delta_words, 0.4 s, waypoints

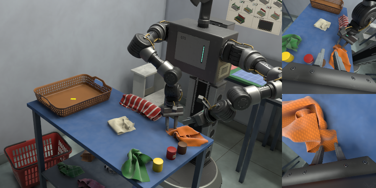R 223 932 1407, 5 98 -20, -97 0 -26, 34. L 269 779 1242, -58 62 53, 68 1 73, 29. Base. Camera 947, 3 47 88, 100 -7 0

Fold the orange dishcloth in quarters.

R left 1 down 3 close 6 L near 1 B500500500
